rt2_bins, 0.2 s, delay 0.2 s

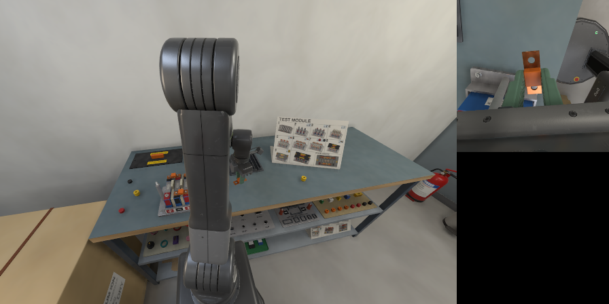R 383 -164 141, 0 0 -100, -96 -28 0, 21. Base. Head -11 38. Camera -84 -17 684, 77 -15 -62, -19 -98 0

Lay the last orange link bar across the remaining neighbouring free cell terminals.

0 127 169 136 128 128 111 220 128 128 128 128 128
